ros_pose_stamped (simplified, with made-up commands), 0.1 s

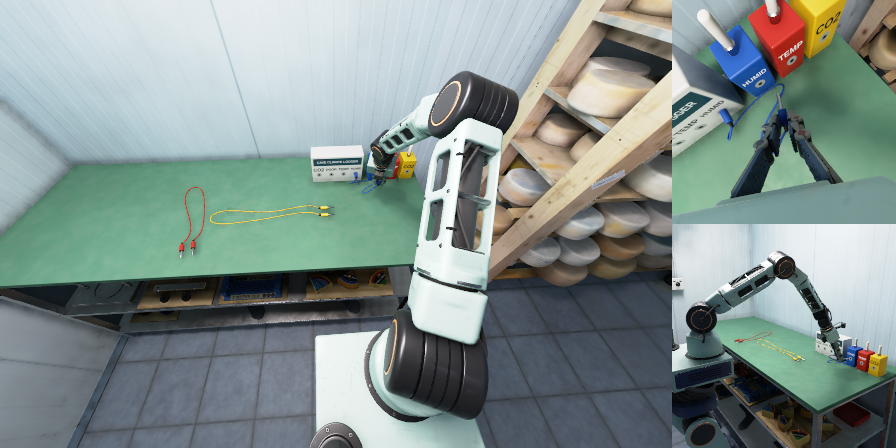R 712 -105 77, 43 -16 -89, -37 -93 -1, 14. Base. Head -4 52. Camera -5 130 716, 61 -4 -79, -7 -100 0
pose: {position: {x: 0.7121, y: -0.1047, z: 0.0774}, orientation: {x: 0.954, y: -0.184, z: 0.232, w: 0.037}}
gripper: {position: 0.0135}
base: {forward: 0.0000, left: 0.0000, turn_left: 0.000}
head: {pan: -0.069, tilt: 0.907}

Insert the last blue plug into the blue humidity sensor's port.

pose: {position: {x: 0.7216, y: -0.1045, z: 0.0712}, orientation: {x: 0.965, y: -0.109, z: 0.236, w: 0.019}}
gripper: {position: 0.0004}
